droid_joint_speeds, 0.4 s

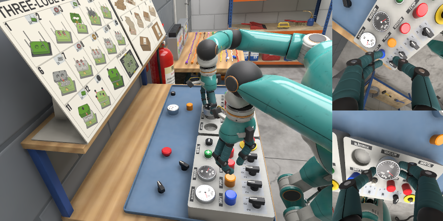R joints 116 42 -67 93 -82 101 -31, 484 -24 928, -6 -3 -100, 33 -95 1, 48, tips 0 -33 146, 12 32 146, -12 32 147. L joints 128 103 -84 119 -68 95 -97, 410 339 988, 0 0 -100, -79 -62 0, 21, tips 0 20 145, 12 -18 147, -12 -19 147. Torso joints 380. Base. Camera 460 786 1435, 20 -82 -54, -98 -19 -8

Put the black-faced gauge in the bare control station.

[-0.04, 0.00, 0.02, 0.04, 0.00, 0.01, -0.40, 0.74, 0.000, 0.000, 0.000, 0.000, 0.000, 0.000, 0.000, 0.000, 0.000, 0.00, 0.00, 0.00, 0.00, 0.00, 0.00, 0.00, 0.83, 0.000, 0.000, 0.000, 0.000, 0.000, 0.000, 0.000, 0.000, 0.000, 0.000, 0.000, 0.000, 0.000]
